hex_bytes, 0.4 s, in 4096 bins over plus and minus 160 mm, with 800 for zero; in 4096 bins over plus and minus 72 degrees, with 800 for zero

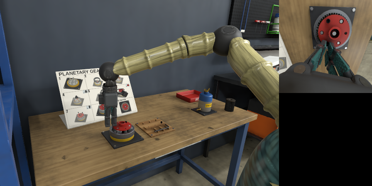R -120 394 779, 1 100 -1, 27 -1 -96, 8. Base. Camera 473, 1 31 95, 100 -3 0

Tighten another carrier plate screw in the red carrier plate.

852741802801801D82FFF800800800
